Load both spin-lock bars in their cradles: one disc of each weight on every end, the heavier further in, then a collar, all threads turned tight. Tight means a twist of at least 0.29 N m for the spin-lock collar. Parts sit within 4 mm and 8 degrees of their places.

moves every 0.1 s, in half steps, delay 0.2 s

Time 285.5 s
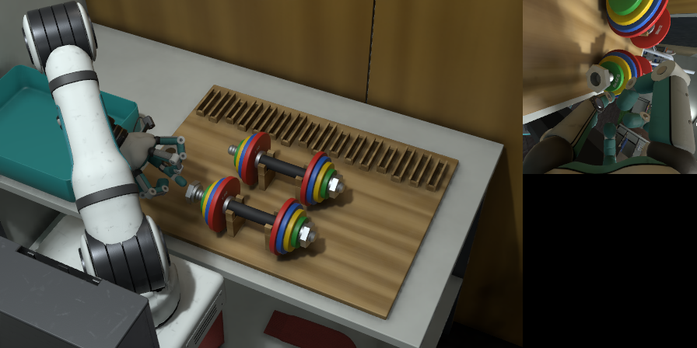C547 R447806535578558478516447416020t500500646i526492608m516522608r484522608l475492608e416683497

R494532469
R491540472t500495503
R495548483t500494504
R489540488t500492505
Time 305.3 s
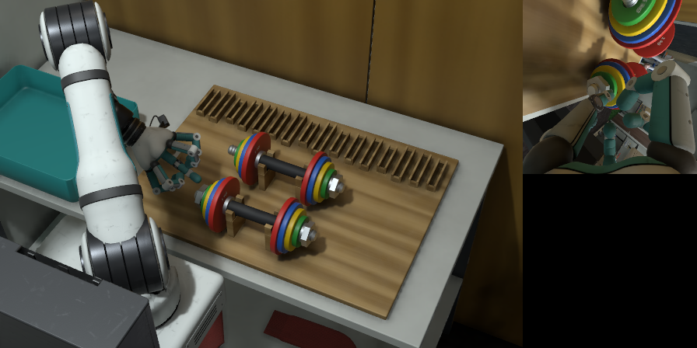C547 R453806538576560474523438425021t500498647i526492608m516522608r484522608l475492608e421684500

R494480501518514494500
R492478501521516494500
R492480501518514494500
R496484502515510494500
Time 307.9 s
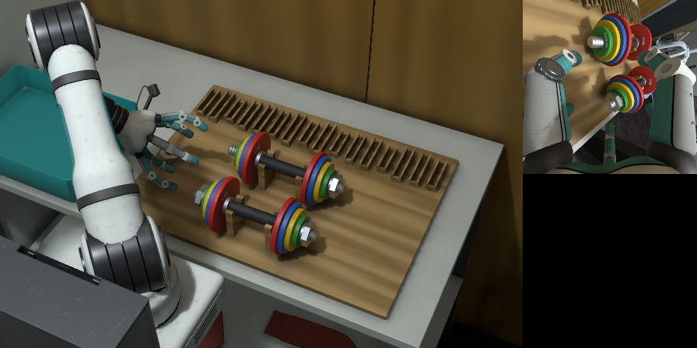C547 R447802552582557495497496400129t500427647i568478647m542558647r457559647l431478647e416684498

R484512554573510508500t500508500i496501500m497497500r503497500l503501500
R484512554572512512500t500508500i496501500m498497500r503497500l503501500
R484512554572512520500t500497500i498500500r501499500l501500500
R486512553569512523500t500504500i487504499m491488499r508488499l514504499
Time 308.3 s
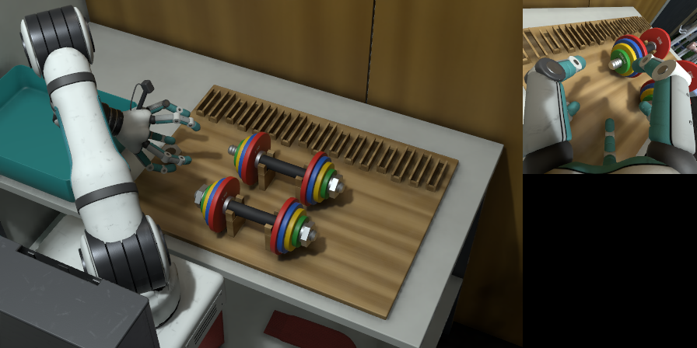C547 R444804563582554516490543410111t500433647i560481647m536549647r463550647l440481647e413687499

R487512551567512526500t500499499i499500500m500499500r500499500l500500499
R488510547558510527500t500504499i501500500r499501500l500500499
R491506536545508524500t500503499m504505500l496499500
R494512521530506517500t500503500
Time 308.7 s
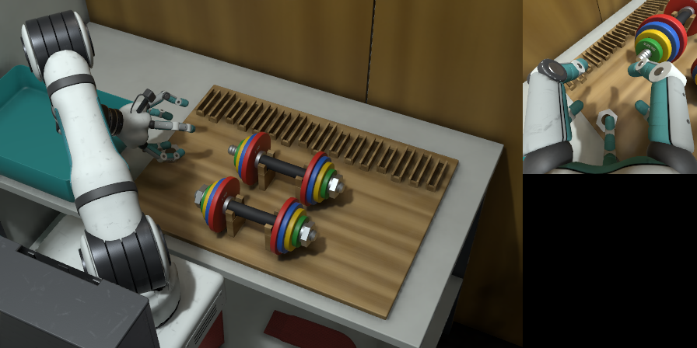C547 R440808578577551539471582450096t500438647i552483646m531543647r468543647l448483647e412690501

R498522509515502507500
R499522502
R501516498502500501500
R503508497
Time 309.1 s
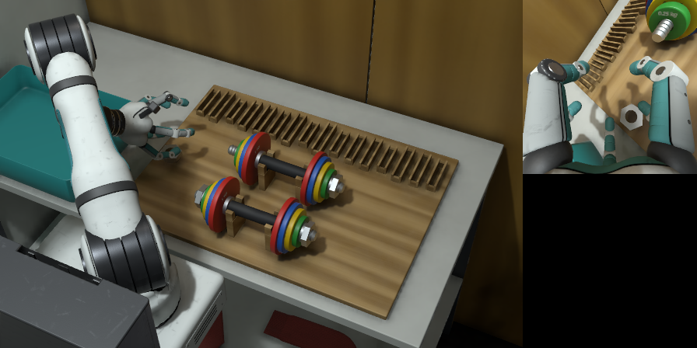C547 R438811584573550547459587472102t500441646i556482647m535547647r465547647l444482647e412694503

R503502497
R500500497
hold
hold
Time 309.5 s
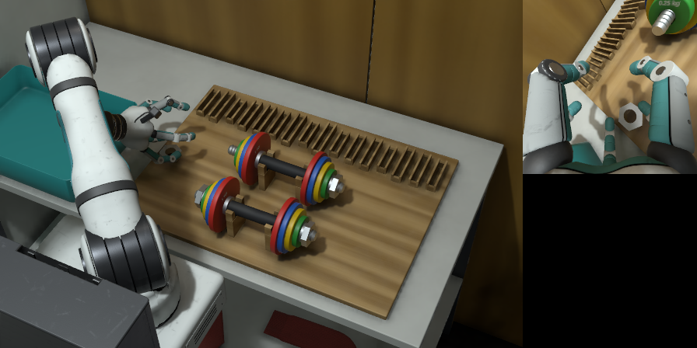C547 R438814584573550548458587473102t500441647i556482647m535547647r465547647l444482647e412696504

hold
R501504496500498500500
R499510492
R499518492500498500500
R498522496t500502500i498501500m499499500r501499500l502501500
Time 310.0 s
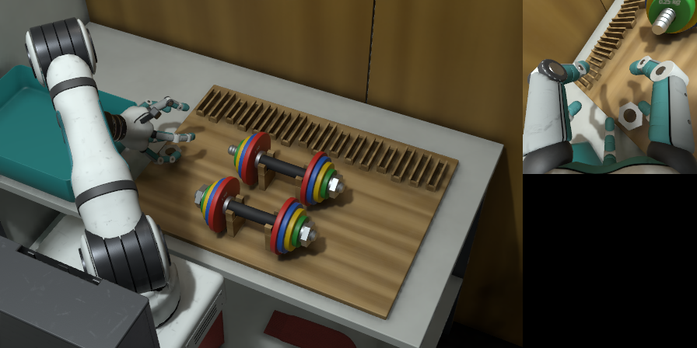C547 R438815584572550548458587473102t500441647i556482647m535547647r465547647l444482647e412696505

R501520498t500505500i495502500m497496500r503496500l505502500
R501514498t500508500i492503500m495493500r505493500l508503500
R501508496t500510500i490503500m493491500r506492500l510503500
R498502496t500503499i495501499m497496499r503496499l505501499
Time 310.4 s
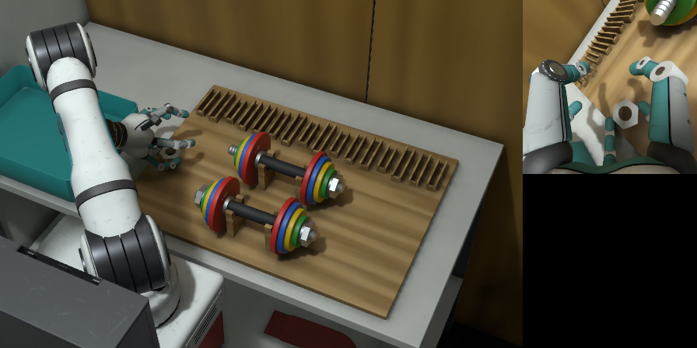C547 R438819583572550548459587472099t500443647i554483647m534546647r466546647l445482647e411699506

R498500496t500512497i483505496m489486496r511486496l517505496
R500500497t500521494i471509490m481475490r520474489l529510490
R500500497t500528491i464512484m475468483r525468483l536512484
R498502496t500493503i511497504m500505502r500506502l490497504
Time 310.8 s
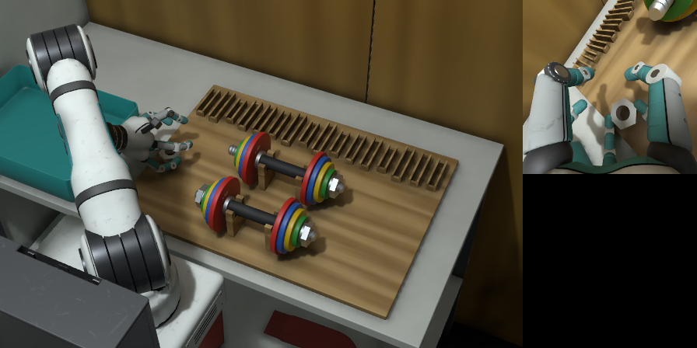C547 R437821583572550548459587472080t500452646i543486645m530538646r470538646l456486646e411701506

Rm501516505r499517505
R500500497m501521506r499521506
R500500497m499512502r500512502
Rt500499500m496508500r503509500
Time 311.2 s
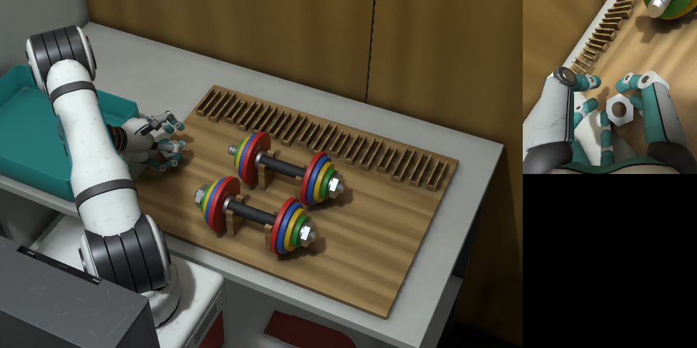C547 R437822583572550548459587472069t500460645i533489645m530531646r470531646l467489645e410701507

Rm495505500r504506500
Rm494504500r504504500
Rm494502500r505502500
R500498497m494501499r505501499
R500488497m493500499r506501499
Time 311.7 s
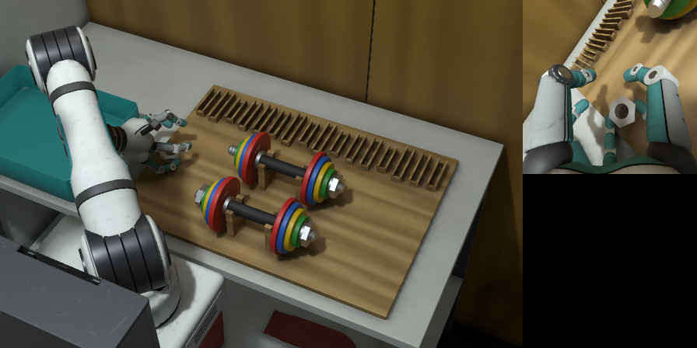C547 R437822583572550548459587472083t500455647i543486647m530541648r470541648l457486647e410701507

R501480496r506500499
R505480497493496497500m493497498r507497499
R508486496481492492500m492496498r507495499
R514492496467486483500m492495498r508494499
